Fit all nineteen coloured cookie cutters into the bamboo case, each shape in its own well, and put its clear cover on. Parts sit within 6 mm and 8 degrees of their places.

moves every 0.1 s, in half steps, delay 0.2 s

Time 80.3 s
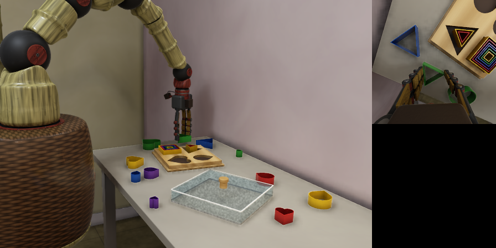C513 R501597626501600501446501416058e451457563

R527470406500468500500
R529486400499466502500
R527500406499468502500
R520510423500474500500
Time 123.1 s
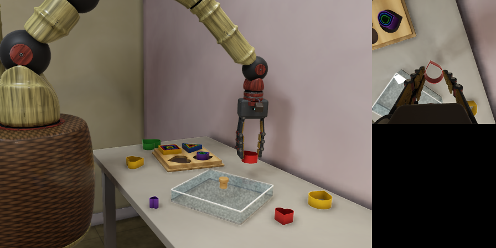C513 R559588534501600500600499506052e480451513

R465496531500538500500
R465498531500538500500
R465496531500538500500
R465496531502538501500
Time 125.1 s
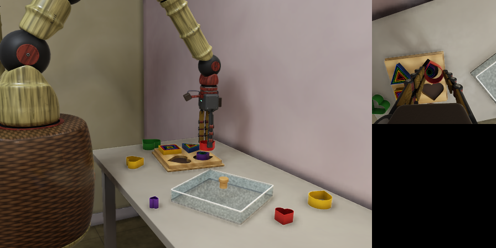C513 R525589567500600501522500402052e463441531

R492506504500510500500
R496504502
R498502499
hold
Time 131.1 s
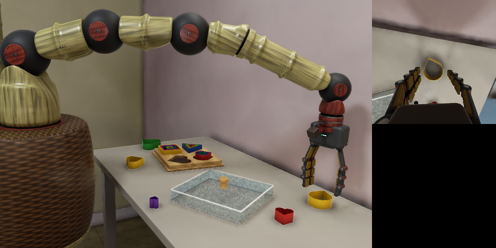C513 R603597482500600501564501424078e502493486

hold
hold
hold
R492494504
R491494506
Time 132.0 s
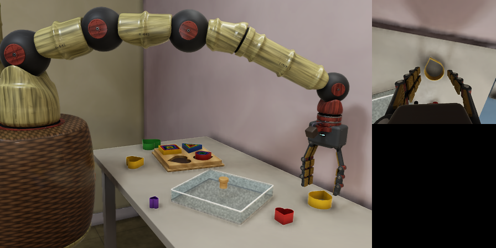C513 R602597483500600501564500424078e502492486

R494504501
R494512501
R493522500
R496522499
R496520499
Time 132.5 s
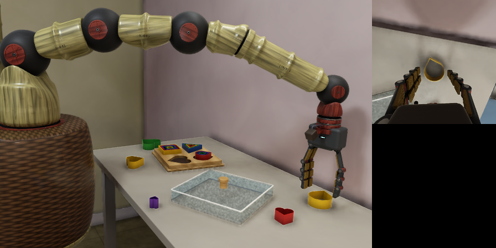C513 R602599483500600501564500424078e502493486

R497512500
hold
hold
R494494501500500500485
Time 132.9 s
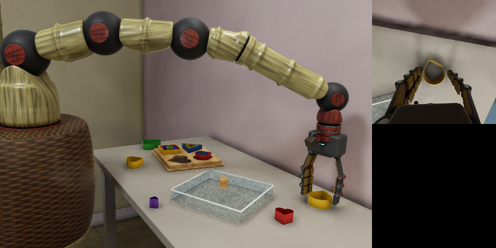C513 R602603482500600501564500424078e503497486

R494496501
hold
R494496501
hold
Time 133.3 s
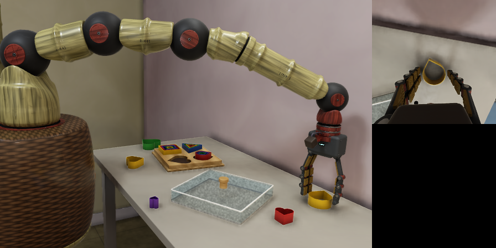C513 R602604482500600501564500424077e503497486

hold
R494494501
R494486501500500500497
R494476501
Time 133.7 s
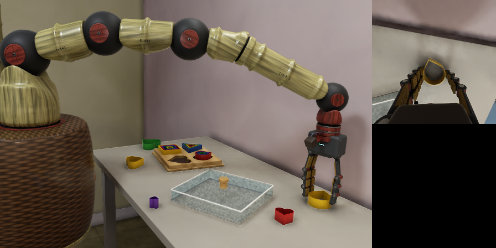C513 R602603482500600501564500424063e503497486

R494460501500500500496
R491450506500500500509
R479444519498504499500
R462448534500508500490
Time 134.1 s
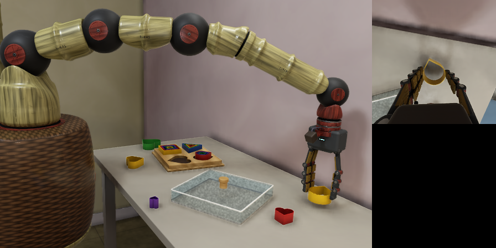C513 R602598482500600501564500424063e502494486

R445458554500510500500
R432470569500514500509
R423484577499516502500
R425490579500516503500
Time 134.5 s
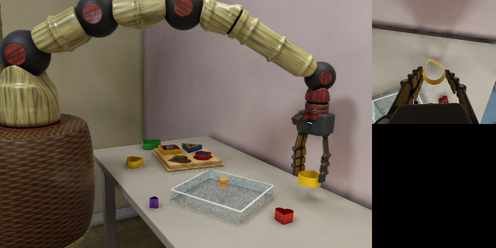C513 R594590491501600500560500420063e498478490

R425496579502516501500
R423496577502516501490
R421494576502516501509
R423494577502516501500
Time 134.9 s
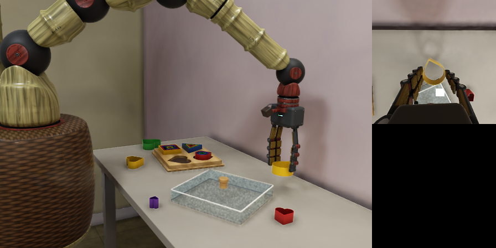C513 R579589508501600500549500413063e490463499

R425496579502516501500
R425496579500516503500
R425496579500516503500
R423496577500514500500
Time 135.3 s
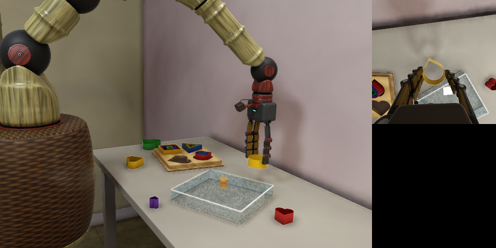C513 R563588525501600500539500408063e482453507

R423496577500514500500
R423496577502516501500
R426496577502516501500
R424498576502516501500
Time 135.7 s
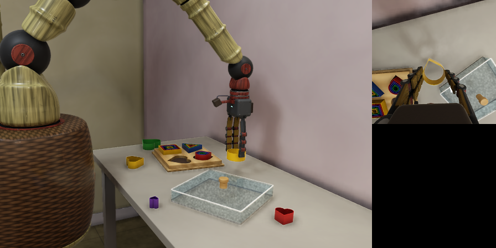C513 R548588542501600500528500404063e475447516

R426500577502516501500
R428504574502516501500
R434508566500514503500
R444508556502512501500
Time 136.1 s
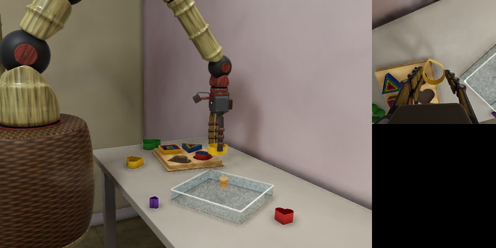C513 R532589559501600500516500401063e467443525

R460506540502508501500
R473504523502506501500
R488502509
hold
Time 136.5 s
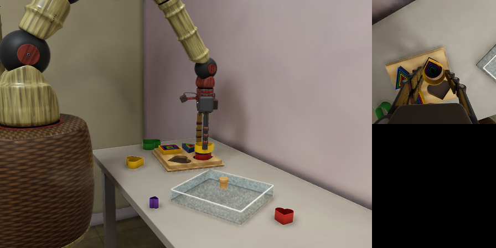C513 R522591570500600500508500400063e462443532

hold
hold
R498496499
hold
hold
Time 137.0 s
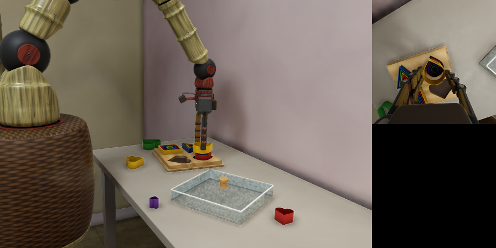C513 R521592571500600501507501400063e461443533

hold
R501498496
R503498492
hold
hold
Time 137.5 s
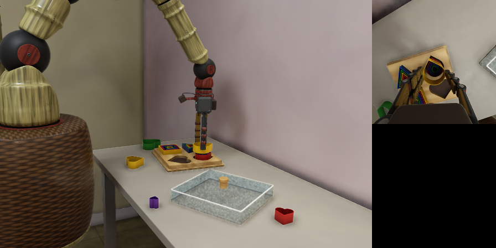C513 R521592571500600501507501400063e461443533

hold
hold
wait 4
R500504497500502497500
R500510497499504494500
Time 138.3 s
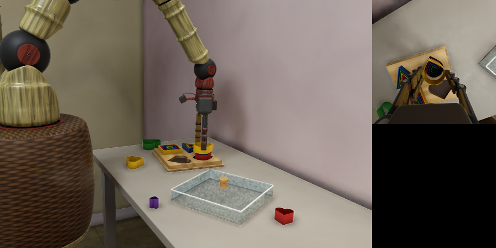C513 R521592570500600501507501400063e462443533

R500518497
R500520497
R500518497
R500516497
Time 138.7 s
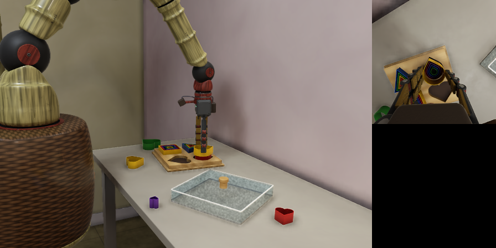C513 R521595570502600500506500400063e462444534

R500512497
R497510498
R498506499
R500504497500502500510
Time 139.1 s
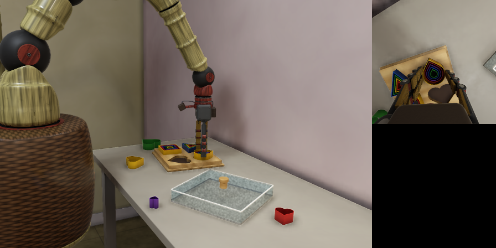C513 R522599570502600500506500400063e464447535

R500500497
R500498497
hold
hold
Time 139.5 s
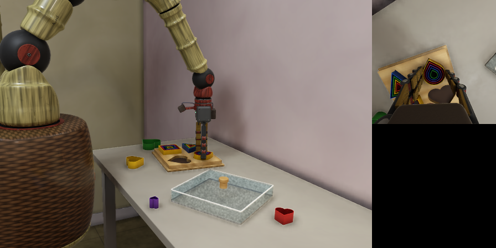C513 R522600570502600500505500400064e464448535

hold
hold
R500490497
R500482497500500500464
R498474493
